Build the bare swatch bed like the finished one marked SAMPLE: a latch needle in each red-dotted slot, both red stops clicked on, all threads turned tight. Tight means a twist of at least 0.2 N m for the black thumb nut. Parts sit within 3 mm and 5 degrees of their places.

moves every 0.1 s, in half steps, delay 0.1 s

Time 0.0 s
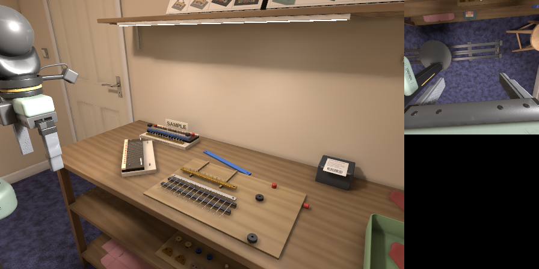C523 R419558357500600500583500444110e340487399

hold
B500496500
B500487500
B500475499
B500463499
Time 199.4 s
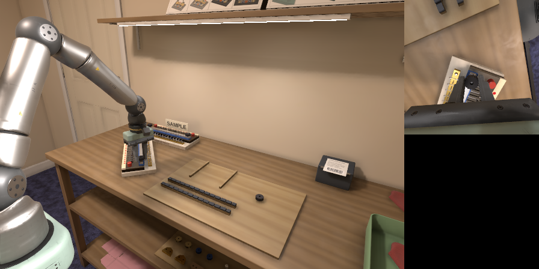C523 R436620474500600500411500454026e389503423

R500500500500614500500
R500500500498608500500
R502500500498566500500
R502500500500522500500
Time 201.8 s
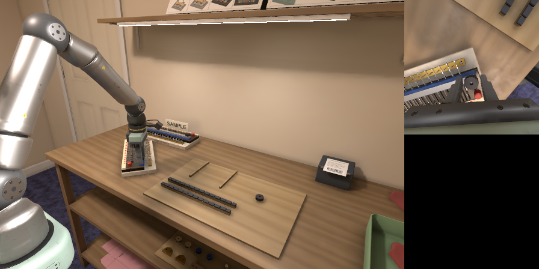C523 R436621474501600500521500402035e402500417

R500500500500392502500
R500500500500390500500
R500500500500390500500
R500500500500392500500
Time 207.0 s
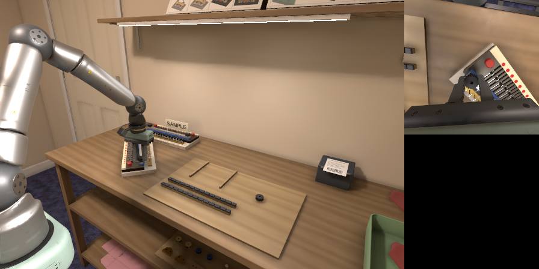C523 R436620474500600500407500536035e383506427

hold
R498502500498474500500
R498502500500428500500
R500500500500398500500
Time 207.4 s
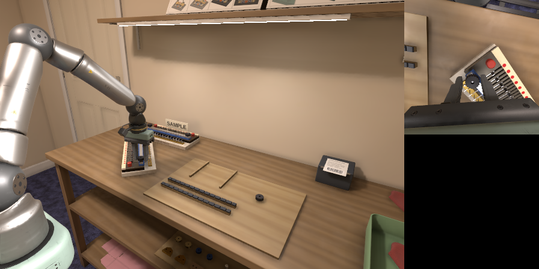C523 R436621474500600499402500521035e385505426

R500500500500390500500
R500500502500388500500
R500500500500388500500
R500498500500388500500
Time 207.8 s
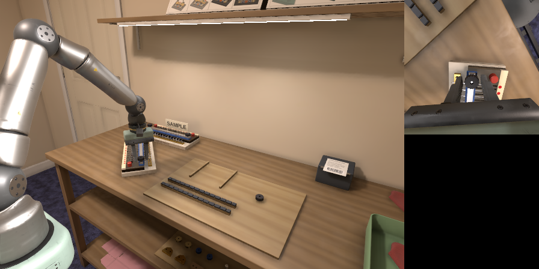C523 R436621474500600500419500441035e392502422

R500500500500388500500
R500500500500388502500
R500500500500388502500
R500500500500388500500
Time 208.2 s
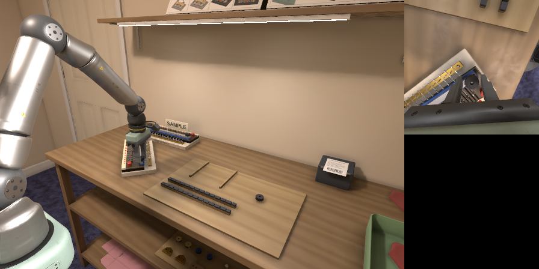C523 R436621474500600500491500400035e400500418

R500500498500390500500
R500500500500390500500
R500500500500388500500
R500500500500388500500
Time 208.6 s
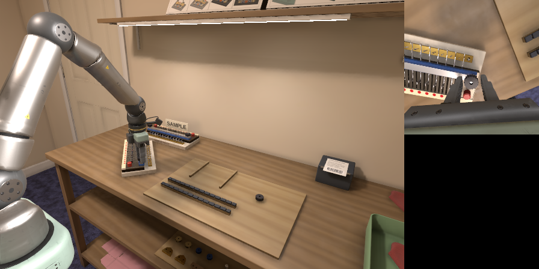C523 R436621474501600500569500428035e406499415

R500500500500388500500
R500500500500390502500
R500500500500390502500
R500500500500388500500
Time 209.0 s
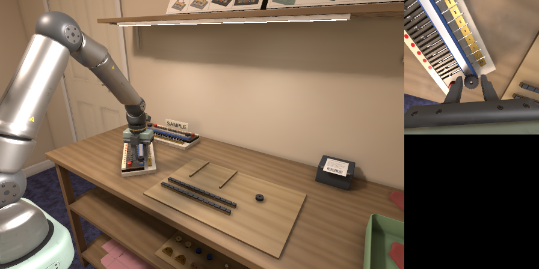C523 R436621474500600500600500504035e414500412

R500500500500388500500
R500500500500388500500
R500500500500388500500
R500500500500390500500
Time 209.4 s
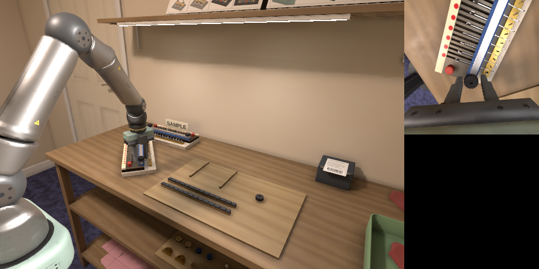C523 R436620474500600500562500578035e421501409

R500500500500390500500
R500500500500388500500
R500500500500388500500
R500500500500414502465
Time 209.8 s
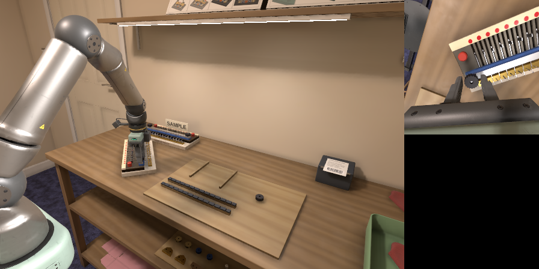C523 R436620474500600500482500598035e428503406

R500500500500460500500
R500502500500490500500
hold
R500502500500526500500
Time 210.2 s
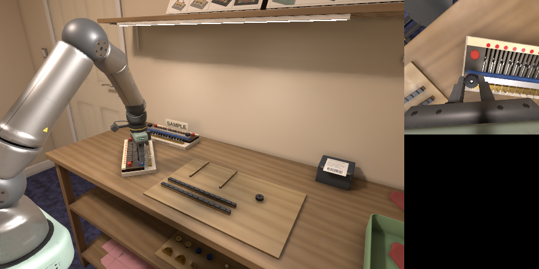C523 R436620474500600500455500589026e430504405

R500502500500572500500
R500502500500602500500
R500502500500612500500
R500502500500614500500
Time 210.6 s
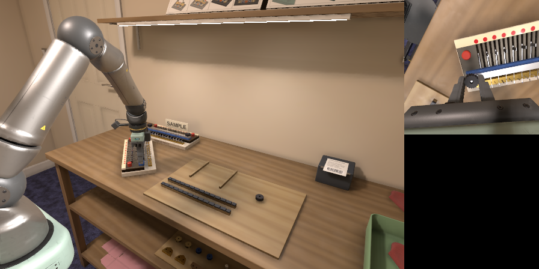C523 R436620474500600500509500600026e424502407

R500502500500612500500
R500502500500612500500
R500502502500612500500
R500502502500612500500
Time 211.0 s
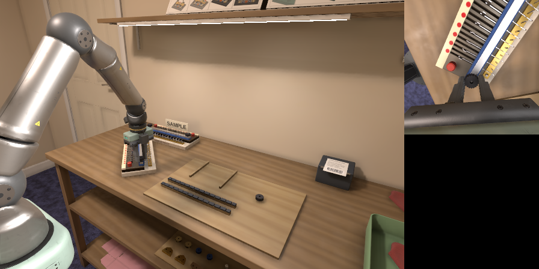C523 R436620474499600500581500558026e417500410

R502500502500612500500
R502500502498612500500
R502500502498612500500
R502500502500612498500
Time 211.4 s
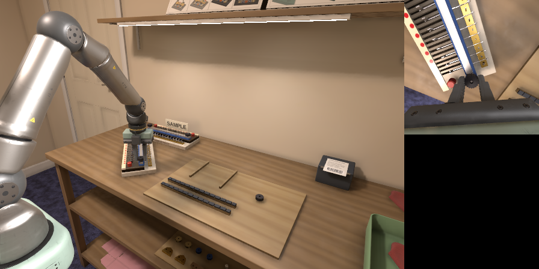C523 R436620473500600500597500477026e410500413

R502500502500612498500
R504500503500612498500
R504500501500612498500
R504500501500612498500
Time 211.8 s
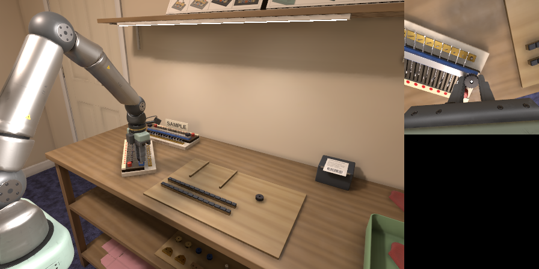C523 R435620474500600500547500412026e403500417

R504500501500612498500
R504500501498612500500
R504500499498612500500
R504500499498612498500
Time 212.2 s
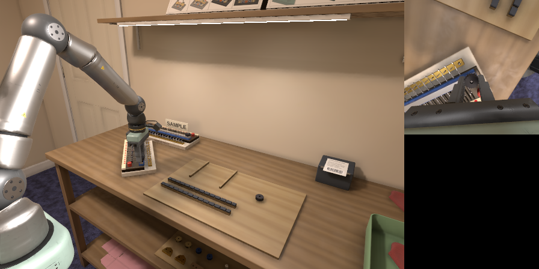C523 R435621474499600500464500407026e396501420

R504500499498612498500
R502500498500612500500
R502500498500612500500e460516521
R502500498498612500500
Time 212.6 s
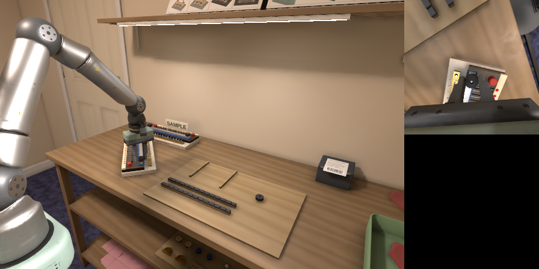C523 R436621474499600500406500465026e388503424

R502500498498612500500
R502500498498586500500
R502500498498542500500
hold
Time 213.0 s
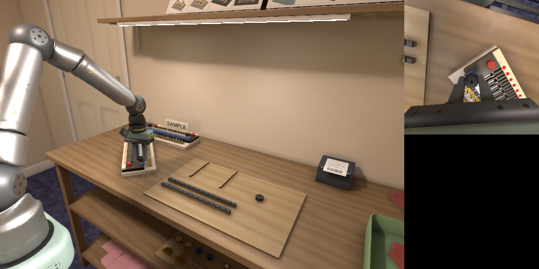C523 R436621474499600500406499534026e382506427

hold
R500500498500498498510
R500500498500498498509
hold
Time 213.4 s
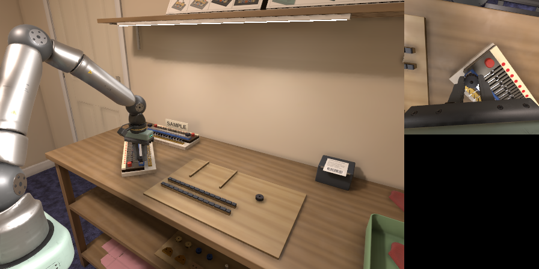C523 R436621474500600500407500536036e382506427

hold
R500500500500492500500
R500500500500452500500
R500500500500410500500
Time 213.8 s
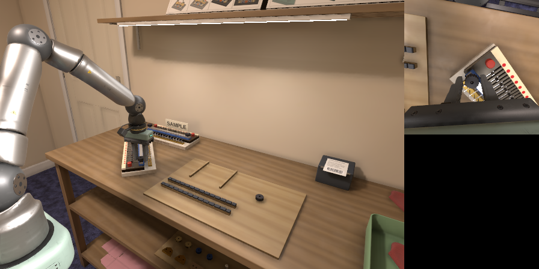C523 R436621474500600500404500529035e383505426

R500500500500392500500
R500500500498390500500
R500500500498388500500
R500500500500388502500
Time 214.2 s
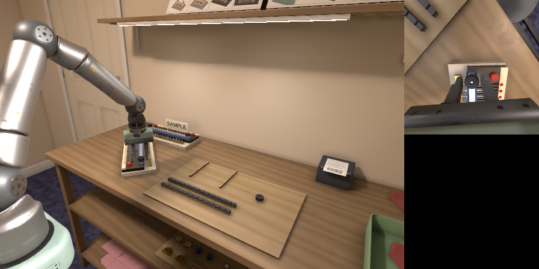C523 R436621474501600499413500450035e391502423

R500498500500388502500
R500500500500388500500
R500500500500388500500
R500500500500390500500
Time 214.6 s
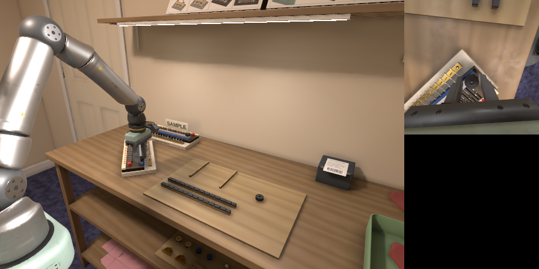C523 R436621474501600500481500402035e398501419

R500500500500390502500
R500500500500388502500
R502500500500388500500
R500500500500388500500
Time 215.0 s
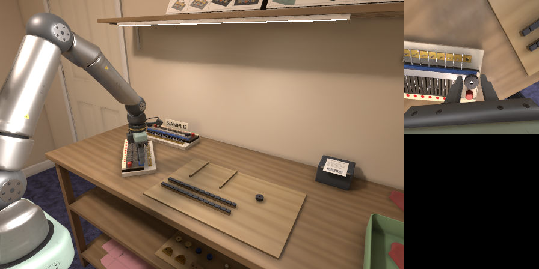C523 R436621474500600500561500421035e405500415

R500500500500388500500
R500500500500388500500
R500500500500390500500
R500500500500390502500
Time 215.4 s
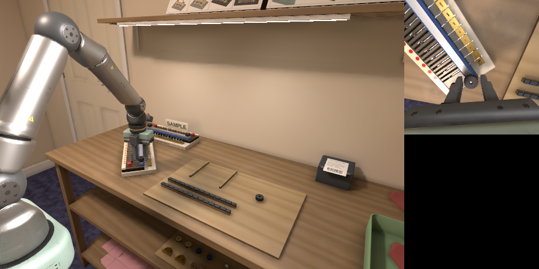C523 R436621474501600500600499494035e412500412

R500500500500388502500
R500500500500388500500
R500500500500388500500
R500500500500388500500
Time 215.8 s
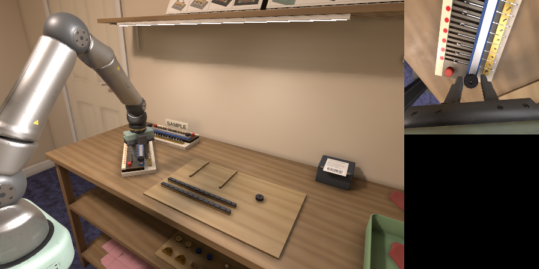C523 R436620474500600500570500571035e419501409

R500500500500390500500
R498500500500388500500
R500500500500388500500
R500502500500396502465
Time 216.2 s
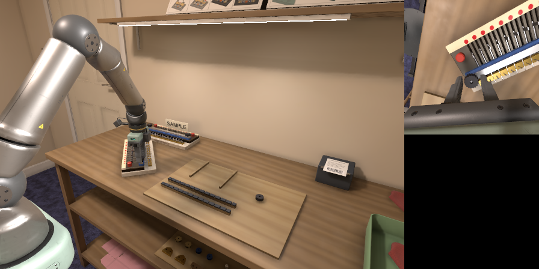C523 R436620474500600500492500600035e427503406

R500500500500436500500
R500500500502478500500
hold
R500500500500508500500
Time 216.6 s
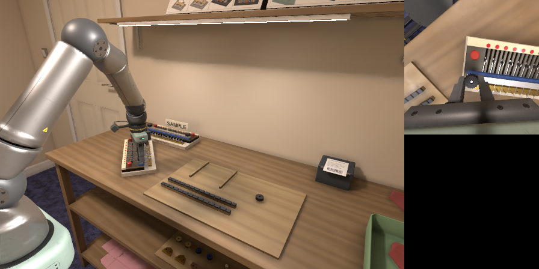C523 R436621474500600500455500589025e429504405

R500500500500548500500
R500500500500590500500
R500500500500610500500
R500500500500612500500
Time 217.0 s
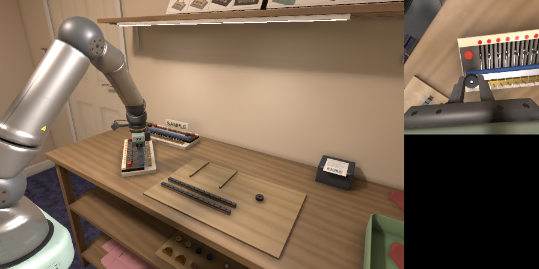C523 R436621474500600500499500600025e424502407

R500500500500612500500
R500500500500612500500
R500500500500612500500
R500500500500612500500
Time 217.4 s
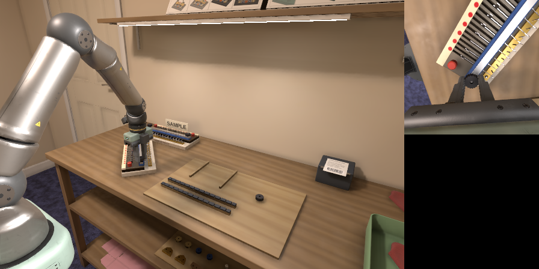C523 R436621474500600501575500566025e417500410

R502500500500612500500
R502500500500612500500
R502500500500612500500
R502500500500610500500
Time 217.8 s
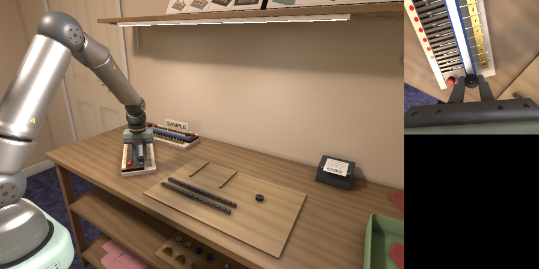C523 R436621474500600501599500487025e410499413

R502500500500610500500
R502500500500612500500
R502500500500612500500
R502500500500612500500
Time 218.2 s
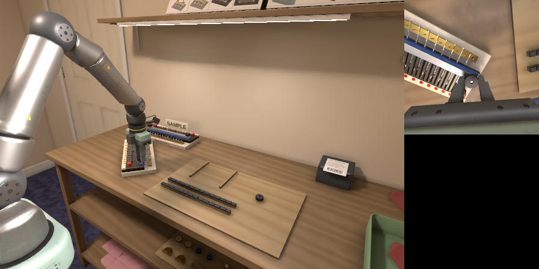C523 R436621474500600500556500417025e403500416

R502500500500612500500
R502500500500612500500
R502500500500612500500
R502500498498610500500
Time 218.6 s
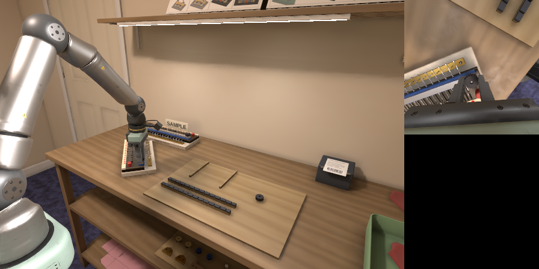C523 R436621474500600500474500403025e396501420

R502500498498612500500
R502498498500612500500
R502498498498610500500
R502498498498612500500
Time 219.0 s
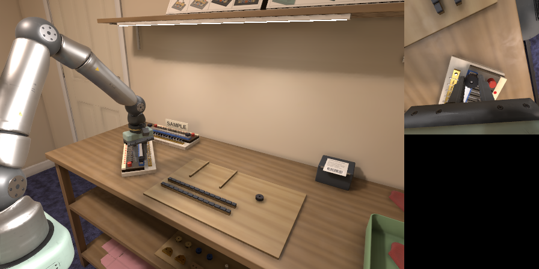C523 R436621474500600500410500456025e389503423

R502498498500612500500
R502498498500604500500
R502498498500564500500
R502498498498522500500
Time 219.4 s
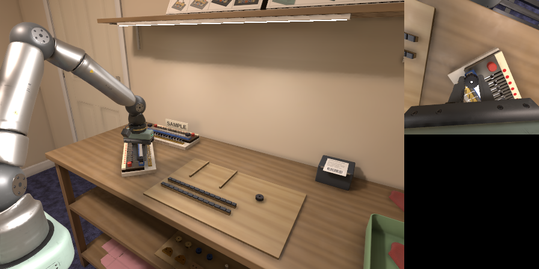C523 R436621474500600500405500532025e383506427

hold
hold
R502498498500498500510
hold
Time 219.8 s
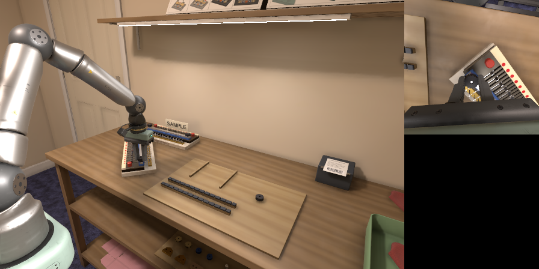C523 R436621474500600500407500536025e383506427

hold
hold
R498502500500492500500
R498502500500452500500
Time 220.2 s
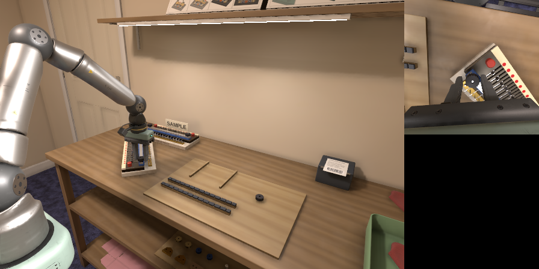C523 R436620474500600500406500535035e383506427

R500500500500410500500
R500500500500392500500
R500500500500390500500
R500500500500388500500
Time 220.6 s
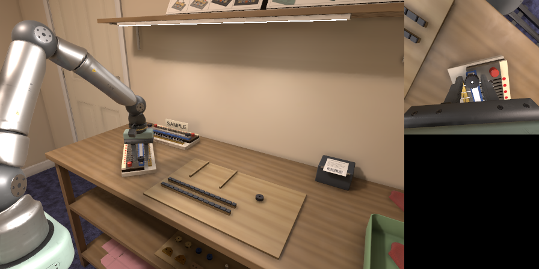C523 R436621474500600500405500470035e390503423

R500498500500388500500
R500498500500388500500
R500500500500388500500
R500500500500390500500
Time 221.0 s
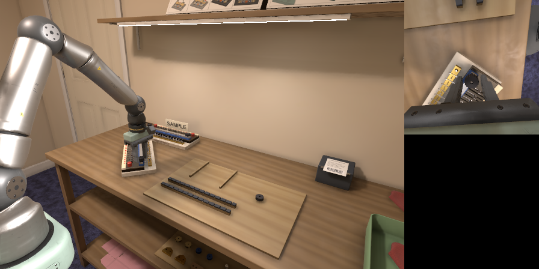C523 R436620474500600500461500408035e397501419

R500500500500390500500
R500500500500388502500
R500500500500388502500
R500500500500388500500
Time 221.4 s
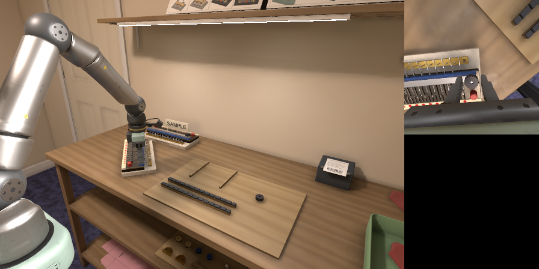C523 R436621474500600500543500410035e404500416

R500500500500390500500
R500500500500390500500
R500500500500388500500
R500500500500388500500
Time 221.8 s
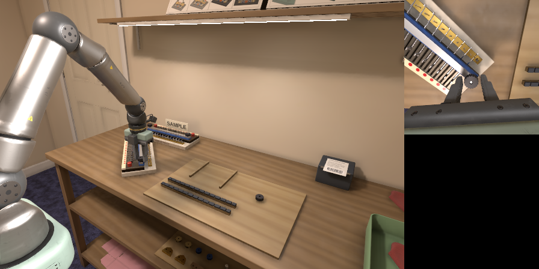C523 R436621474500600500596500473035e411500413

R500500500500390500500
R500500500500390500500
R500500500500388500500
R500500500500388500500
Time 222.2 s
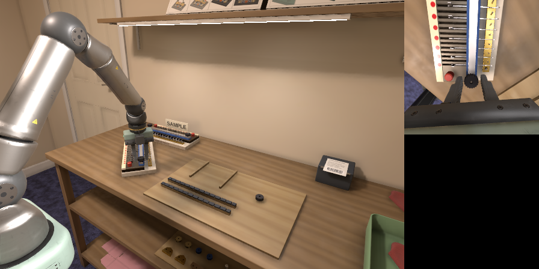C523 R436620474500600500584500554035e418500410

R500500500500388500500
R500502500500388500500
R500500500500388500500
R500500500500388502500
